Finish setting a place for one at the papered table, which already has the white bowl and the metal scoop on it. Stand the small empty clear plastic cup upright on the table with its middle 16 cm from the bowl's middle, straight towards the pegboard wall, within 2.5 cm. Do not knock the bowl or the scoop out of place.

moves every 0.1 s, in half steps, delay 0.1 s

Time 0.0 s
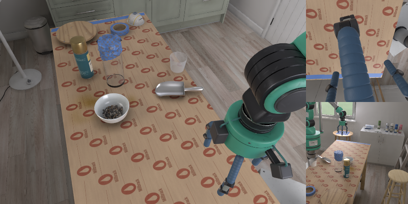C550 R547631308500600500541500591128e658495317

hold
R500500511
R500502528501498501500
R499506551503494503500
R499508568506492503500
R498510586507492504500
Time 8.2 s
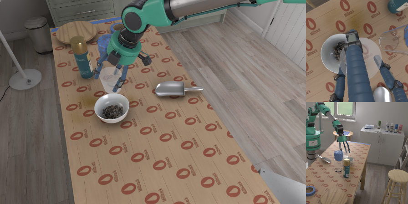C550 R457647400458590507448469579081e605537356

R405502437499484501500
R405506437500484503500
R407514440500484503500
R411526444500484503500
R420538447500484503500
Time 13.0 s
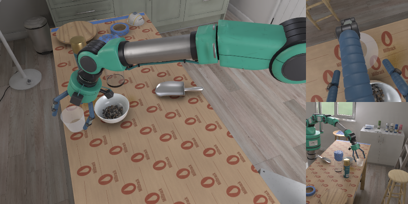C550 R427667376456590497432469566122e581573350

R544410502
R537428500
R525450500
R511476500
hold
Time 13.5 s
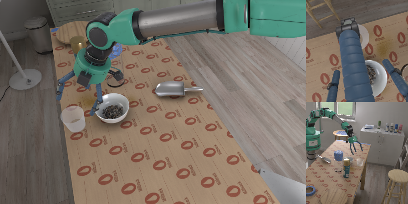C550 R437647377456590497432469566121e591553349

R500500500
hold
hold
hold
hold
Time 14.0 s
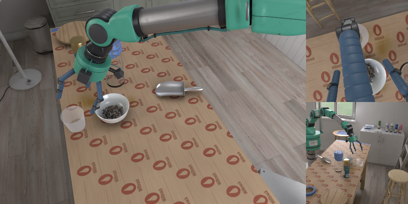C550 R437646377456590497432469566121e591553349

hold
hold
hold
hold
hold
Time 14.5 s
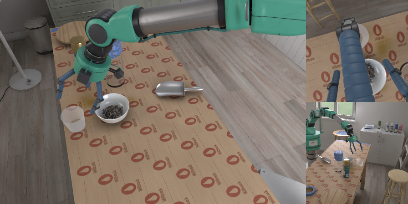C550 R437646377456590497432469566122e591553349

hold
hold
hold
hold
hold
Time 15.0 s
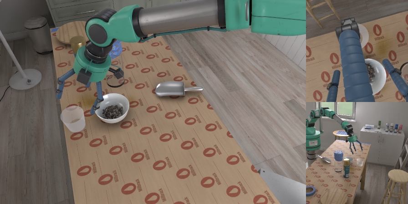C550 R437646377456590497432469566122e591553349

done
